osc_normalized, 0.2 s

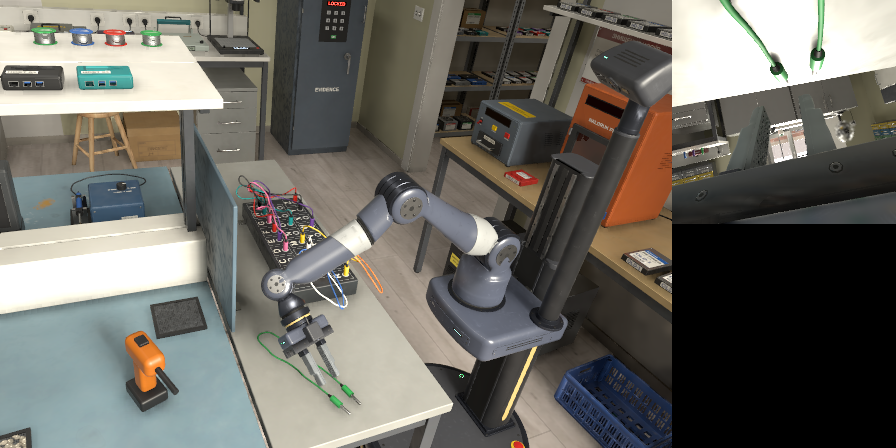R 599 164 58, -27 77 -58, -94 -33 0, 29. Base. Camera 997 852 924, -40 -75 -52, -91 41 12

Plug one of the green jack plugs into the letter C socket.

[-0.003, 0.004, -0.026, 0.004, 0.013, 0.004, 0.47, 0.000, 0.000, 0.000]
